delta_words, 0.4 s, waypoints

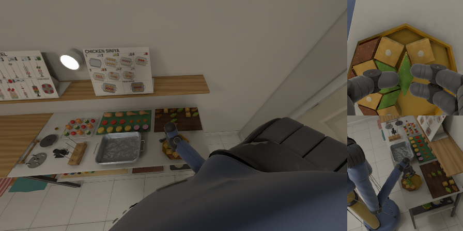R -22 888 393, 0 100 0, -37 1 93, 15, tips 0 -21 159, 15 17 160, -15 18 160. Base. Head -29 52. Camera 949, 0 78 62, 100 0 0

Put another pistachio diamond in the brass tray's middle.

R left 1 down 22 near 2 tipaway 0 close 14t500505497i500497499m500497498 B500500500 E501500
